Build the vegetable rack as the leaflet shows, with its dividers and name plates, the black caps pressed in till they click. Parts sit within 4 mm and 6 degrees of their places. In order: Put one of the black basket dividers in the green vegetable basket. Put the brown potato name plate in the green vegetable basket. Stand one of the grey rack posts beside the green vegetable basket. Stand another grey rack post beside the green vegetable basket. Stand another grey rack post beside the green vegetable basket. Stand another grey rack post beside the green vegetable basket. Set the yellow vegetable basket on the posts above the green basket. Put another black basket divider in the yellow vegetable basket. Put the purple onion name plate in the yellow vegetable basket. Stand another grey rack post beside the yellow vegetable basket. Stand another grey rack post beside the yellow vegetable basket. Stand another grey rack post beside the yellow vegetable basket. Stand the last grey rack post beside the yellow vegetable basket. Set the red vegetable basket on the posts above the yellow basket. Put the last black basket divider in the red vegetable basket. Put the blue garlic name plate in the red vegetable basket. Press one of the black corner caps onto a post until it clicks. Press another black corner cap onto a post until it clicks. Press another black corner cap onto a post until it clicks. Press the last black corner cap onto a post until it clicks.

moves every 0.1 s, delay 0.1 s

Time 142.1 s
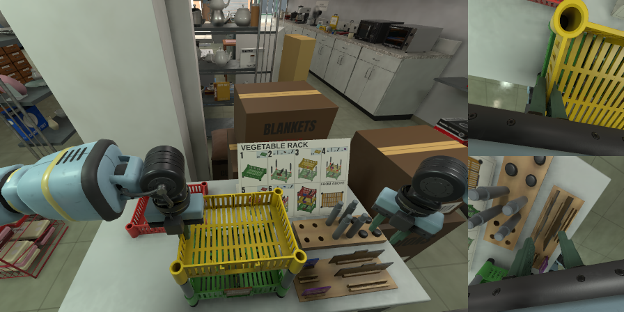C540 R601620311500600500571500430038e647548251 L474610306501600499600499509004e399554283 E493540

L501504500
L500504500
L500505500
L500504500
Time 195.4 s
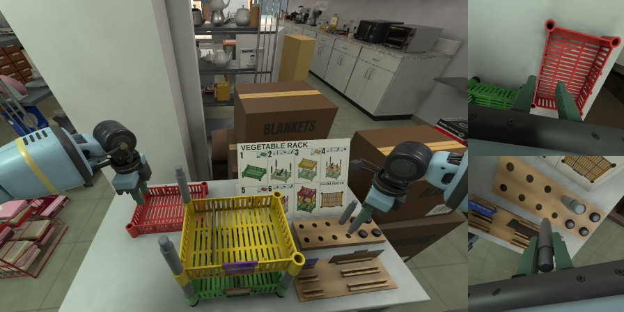C540 R595619324500600501569499572021e642549264 L435614338500600500491499600032e389555275 E493540

R463468479499513500500e496490509
R463469479500513500500
R463470478500512500500
R464469479500513501500
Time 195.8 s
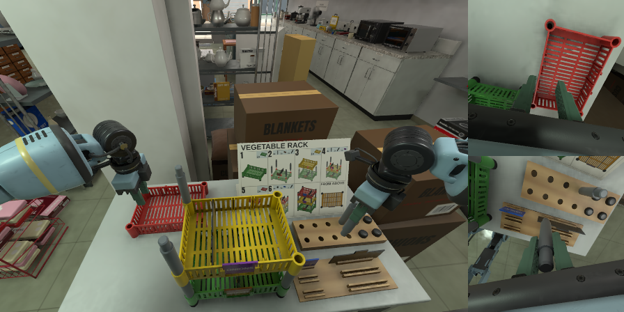C540 R580605315501600500582499558021e640545267 L435614338500600500491500600032e389554275 E493540

R464469479499513501500
R463469479499513500500
R463469478500513500500
R463469478500513500500e479481525
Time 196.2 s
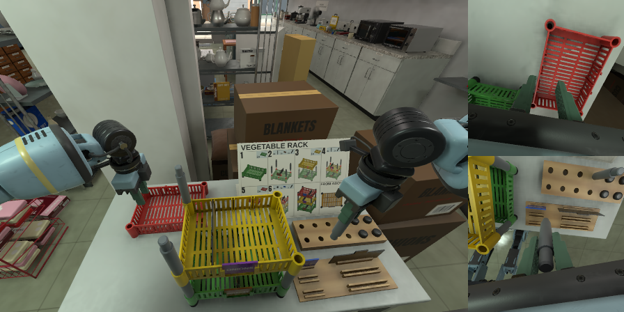C540 R564592305500600500591499541021e635541275 L435614338500600500491499600032e389554275 E493540

R463469478499513501500e475477525
R463470478499513501500e471475525
R464476479499512500500
R467483481500511500500
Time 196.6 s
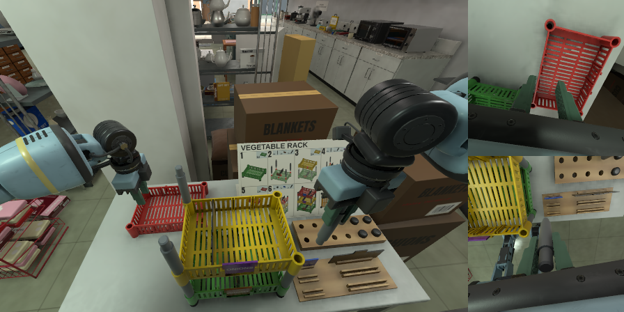C540 R549579296500600500597500523021e625532286 L435614338500600500491500600032e389555276 E493540

R475494486500509501500
R486507491500506501500
R494512496
hold
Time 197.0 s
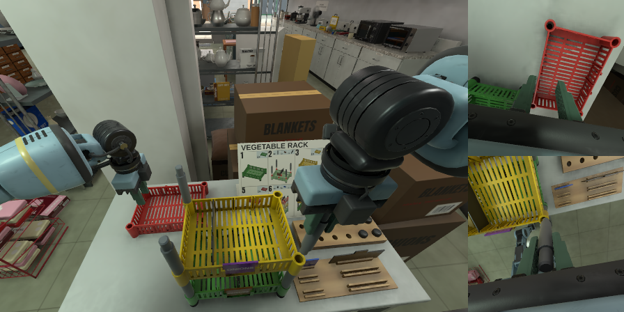C540 R538576290500600500599500510021e615527293 L435614338500600500491499600032e389554275 E493540

hold
hold
hold
R500502500
R499505499
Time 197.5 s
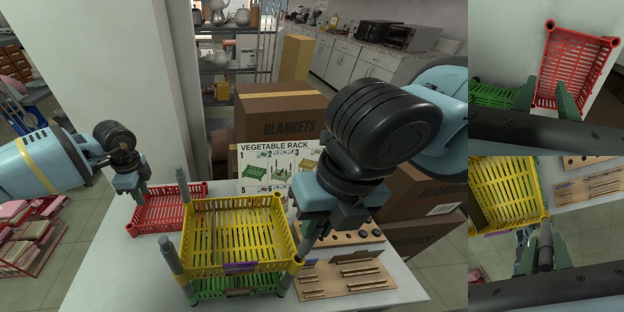C540 R537577289500600500600500510021e614528294 L435614338500600501491499600032e389554275 E493540

R498506498499501500500
R498505498
R499504499
R500505500
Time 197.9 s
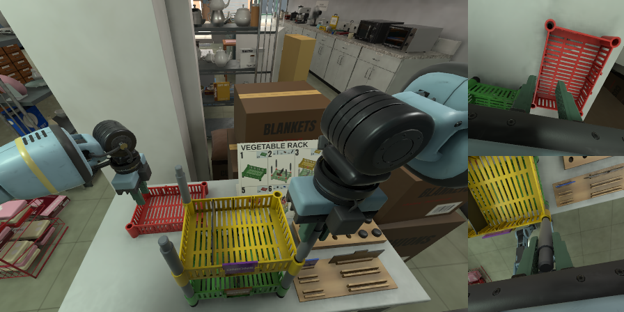C540 R537579289500600499600500509021e614529294 L435614338500600500491500600032e389554275 E493540

R500505500
R500505500
R500506500
R500506500
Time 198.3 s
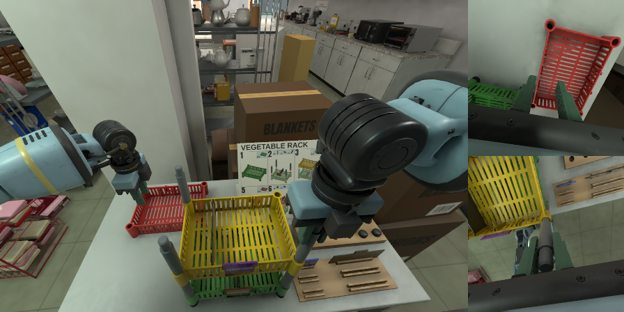C540 R537581289500600500600500509021e614530295 L435614338500600500491499600032e389554275 E493540

R500505500
R500505500
R500505500
R500505500
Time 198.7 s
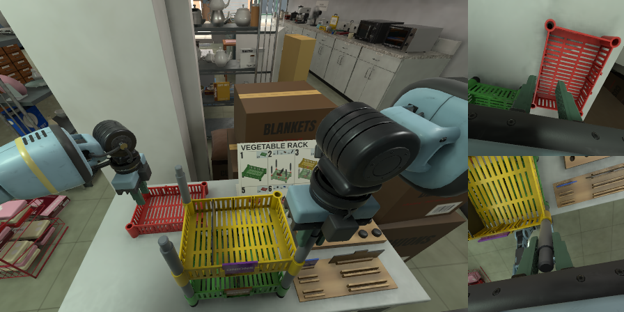C540 R537584289500600499600500509021e614531295 L435614338500600500491499600032e389554275 E493540

R500505500
R500506500
R500506500
hold
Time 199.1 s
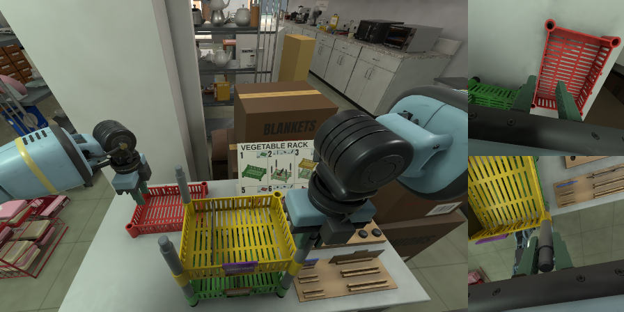C540 R537586289500600499600500509021e614533295 L435614338500600500491499600032e389554275 E493540

R500500500
hold
hold
hold
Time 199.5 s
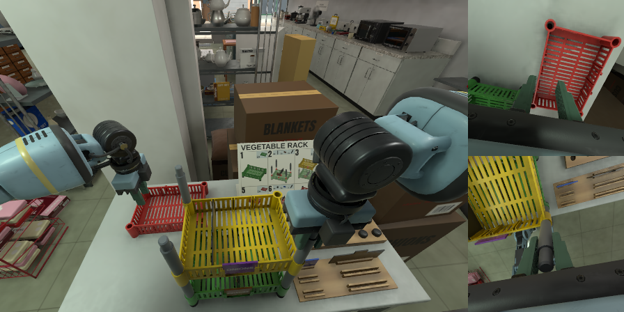C540 R537586289500600499600500509021e614533295 L435614338500600500491500600032e389554275 E493540

hold
hold
R500500500500500500519
hold
hold
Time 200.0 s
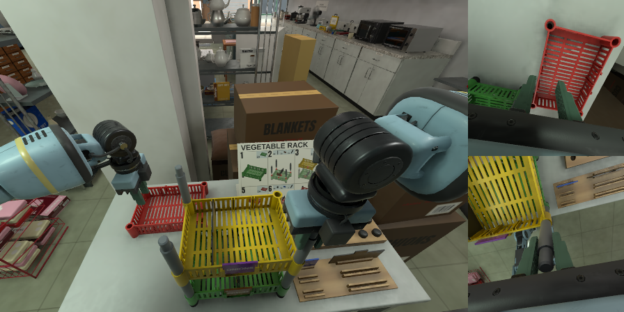C540 R537586289500600499600500509035e614533295 L435614338500600500491499600032e389554275 E493540

hold
R500497500
R500487500
R500474500
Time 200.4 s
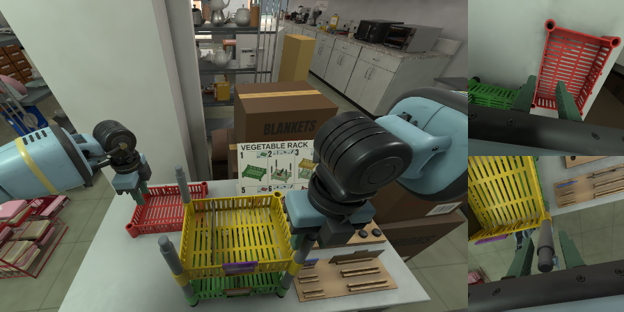C540 R537586289500600499600500509040e614533295 L435614338500600500491499600032e389554275 E493540

R500461499
R503456501500499500500
R510463507500496500500
R518478514500494500500
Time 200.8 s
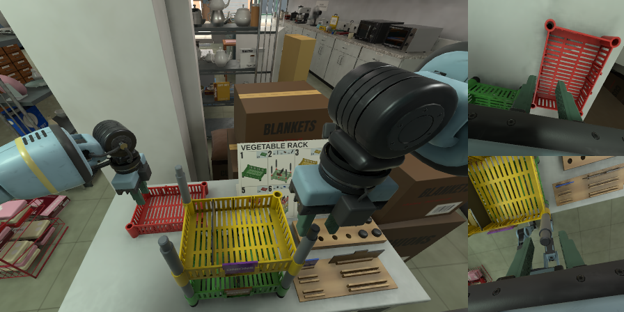C540 R538569289500600500599500510040e615524292 L435614338500600501491499600032e389554275 E493540

R528497522500490500500
R535512528500488499500
R537523530500487499500e528520479
R536529529500487500500
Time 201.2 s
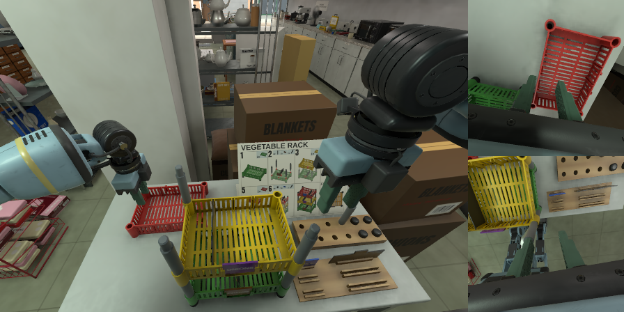C540 R548568298500600500597500523040e623529287 L435614338500600500491500600032e389554275 E493540

R535531528501488500500
R535532528501488500500
R534532528501487500500
R534532528501487499500
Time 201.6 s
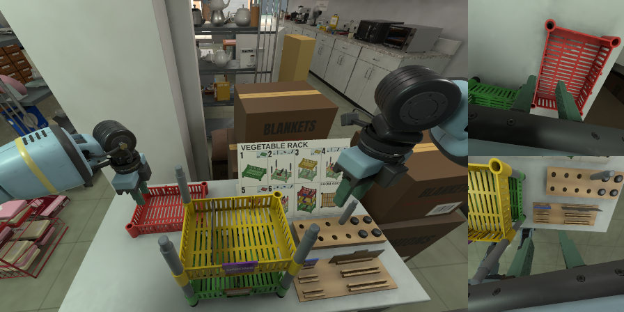C540 R563581310500600500592500540040e633538278 L435614338500600501491499600032e389554275 E493540

R534532528501488499500
R534532528500488500500
R534532528500488500500
R534532527501488500500
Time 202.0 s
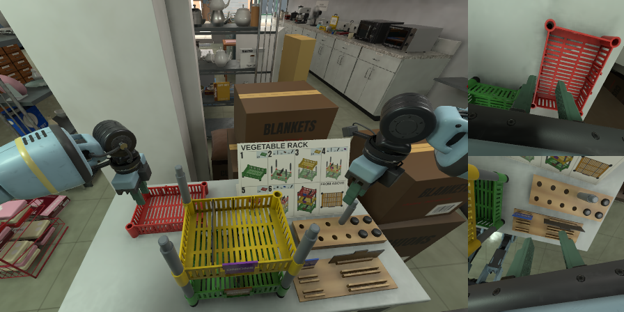C540 R580596324500600499581500558040e637545272 L435614338500600501491499600032e389554275 E493540

R533531527501488500500e502505497
R533532527501488500500
R531533526501488500500
R527533522501490500500
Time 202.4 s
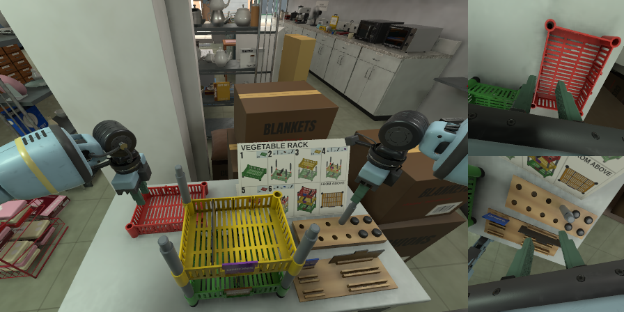C540 R594610335500600500570500572040e637548272 L435614338500600501491499600032e389554275 E493540

R517528515501493500500
R508520509
R503510504
hold
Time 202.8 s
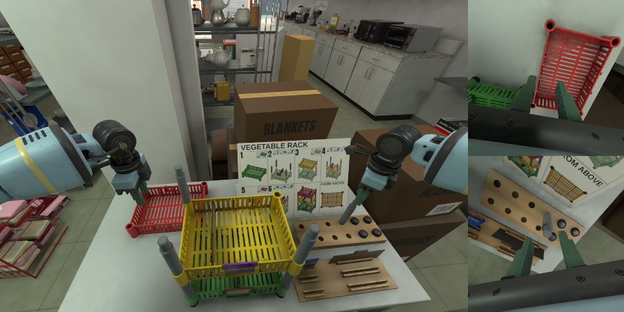C540 R601621341500600500563500578040e636551273 L435614338500600501491499600032e389554275 E493540

R499500500
R499500500500499500500
hold
hold
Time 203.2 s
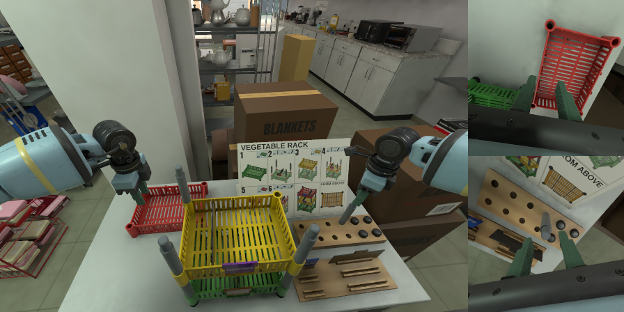C540 R601621341500600500562500578040e636551273 L435614338500600500491499600032e389554275 E493540

R500506500
R500513500500501499500
R501520500
R500524500
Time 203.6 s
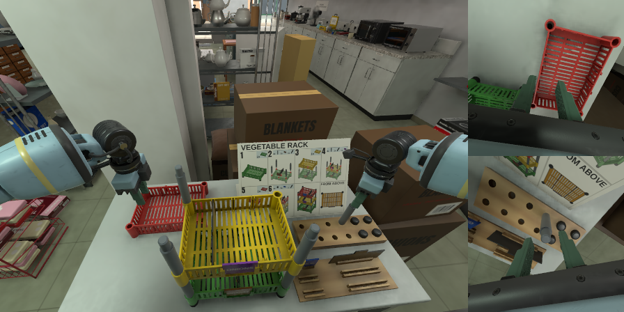C540 R601625341501600500563500578040e636552274 L435614338500600500491499600032e389554275 E493540

R500527500
R500526500
R501521500e496504504
R500514500
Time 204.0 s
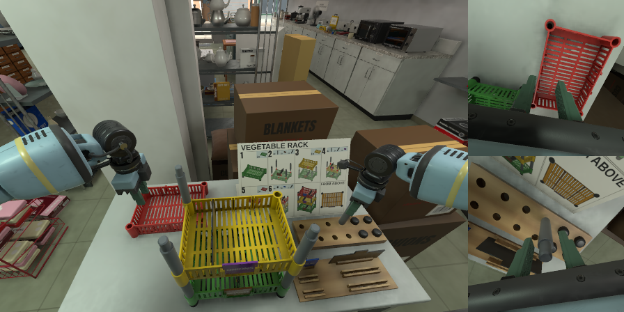C540 R601637341501600500563500578040e634556276 L435614338500600500491500600032e389554275 E493540

R500507501
hold
hold
hold
hold
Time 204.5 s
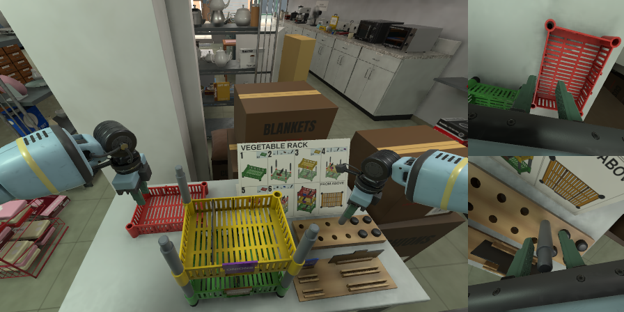C540 R601639341501600500563499578040e633557276 L435614338500600500491500600032e389555276 E493540

R500500500500500500460
hold
hold
hold
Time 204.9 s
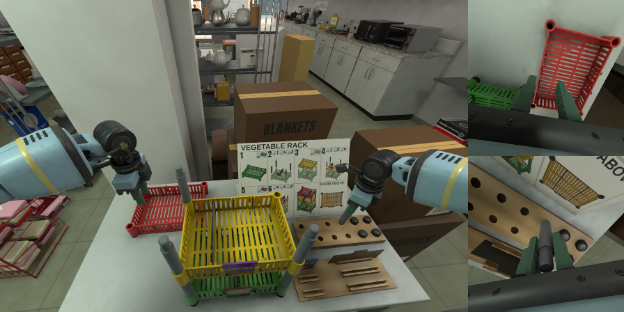C540 R601639341500600500563499578021e633557276 L435614338500600500491499600032e389555276 E493540

R500498500
R500488499
R498476499
R492465499
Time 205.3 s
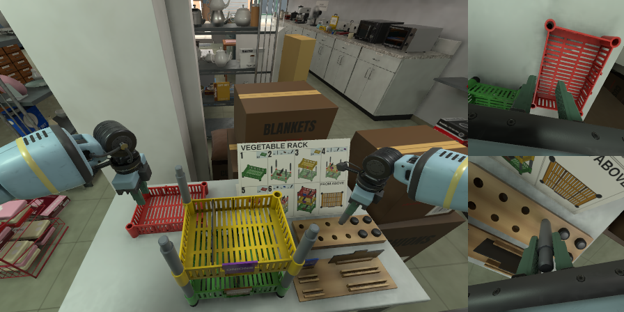C540 R601634341501600500563499578021e634555275 L435614338500600500491499600032e389555275 E493540

R482457498
R472456496
R464460494499500501500
R460463494e492488513
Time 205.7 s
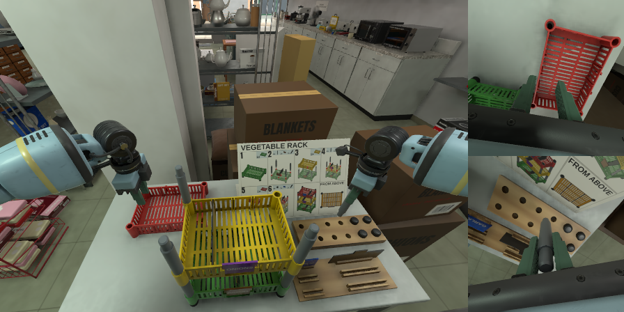C540 R590616339500600500563500578021e634551277 L435614338500600500491499600032e389555276 E493540

R458464494e489487516
R458465494e486488518
R457464494
R458466494
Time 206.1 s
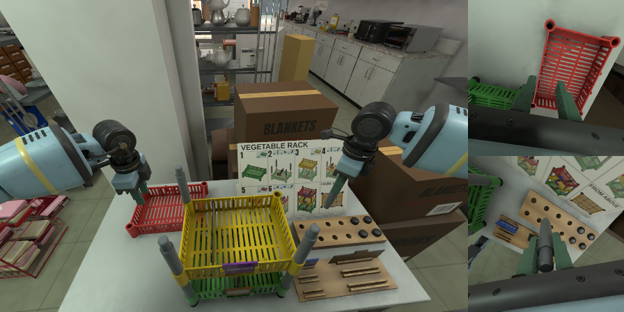C540 R574602337500600500563500577021e630546281 L435614338500600501491499600032e389554275 E493540

R458466494
R458465494
R457465493
R457466493499501500500e472481520
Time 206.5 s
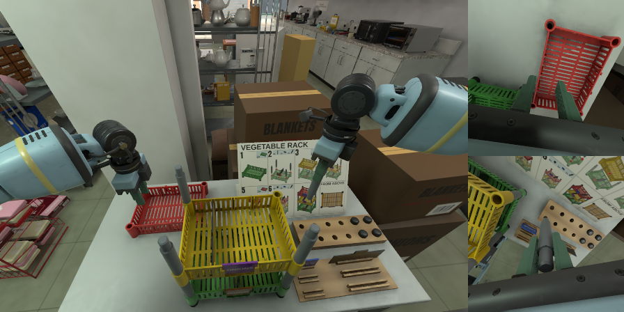C540 R556587334500600500563500577021e622541290 L435614338500600500491500600032e389554275 E493540

R457468494e470480519
R459475495e471484517
R464486495
R476500497
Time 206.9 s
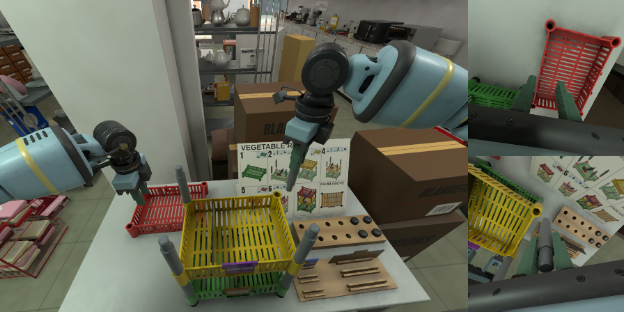C540 R538575331500600499564500577021e609533299 L435614338500600500491500600032e389554275 E493540

R487510498
R495511499
hold
hold
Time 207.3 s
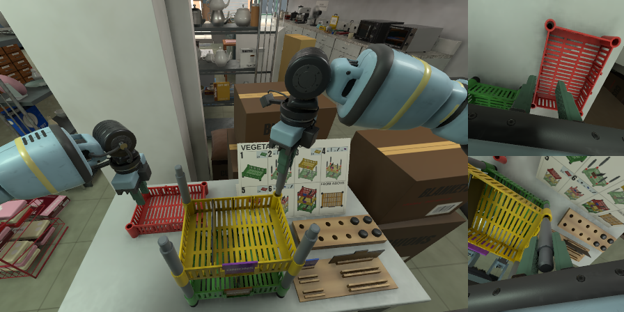C540 R533578331500600500564500577021e604534301 L435614338500600500491499600032e389554275 E493540

hold
R500502501
R500504502
R500505501501500499500
R500505500
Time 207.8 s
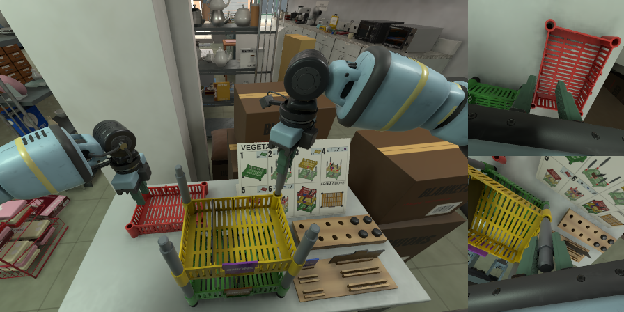C540 R533579331500600500564500577021e604534302 L435614338500600500491500600032e389554275 E493540

R500505500500500500500
R500505500
R501505501
R500505500
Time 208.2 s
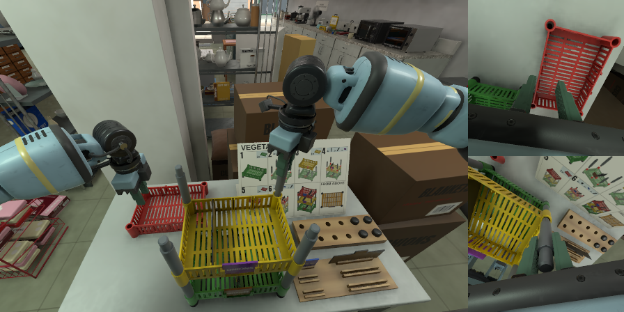C540 R533581331501600500564500577021e604535302 L435614338500600500491500600032e389554275 E493540

R500506500
R500506500
R500506500
R500505500
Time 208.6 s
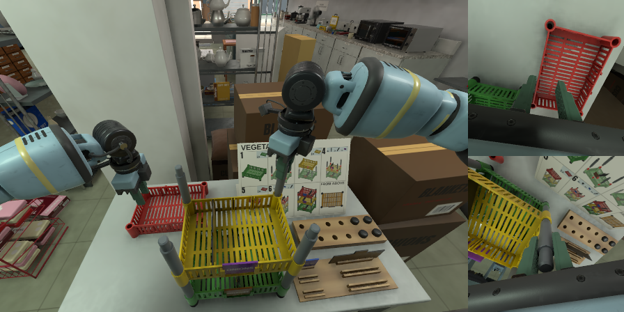C540 R533584331501600500564500577021e604537302 L435614338500600500491499600032e389554275 E493540

R500505500
R500505500
R500506500
R500505500
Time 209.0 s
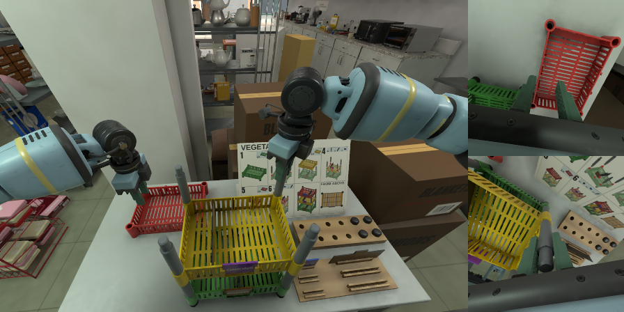C540 R533586331501600500564500577021e604538302 L435614338500600500491499600032e389554275 E493540

R500503500
hold
hold
R500502500500500500517 L500509499
R500500500 L500520498
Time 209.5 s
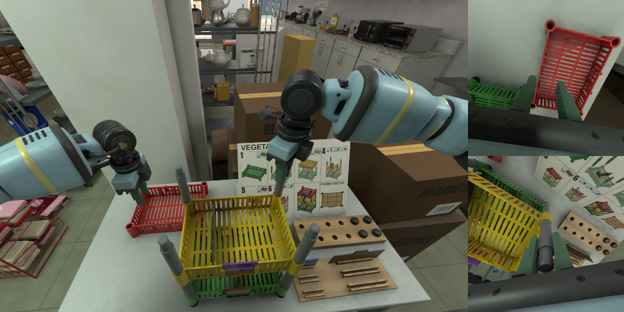C540 R533587331501600500564499577027e604538302 L435615338500600501491499600032e389555275 E493540

R500489500 L499532497
R500475500 L499540497
R500461499e498479498 L499543496
R501453499500501500500e498475497 L500542496
